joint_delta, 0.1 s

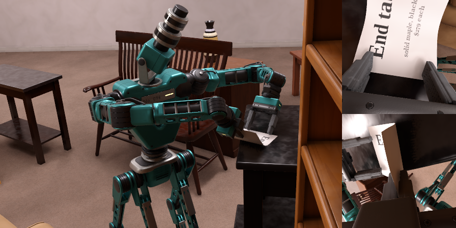R joints 105 10 -98 72 -37 64 -150, 452 121 1093, -25 66 -71, 26 -66 -71, 6. L joints 55 82 -44 116 -62 67 -39, 408 253 1054, 25 -65 -72, -93 -36 0, 80. Torso joints 194. Camera 1497 -751 1751, -80 46 -39, 52 85 -8

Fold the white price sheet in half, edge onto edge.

R495506499506497495495494 L498499498500498500500501
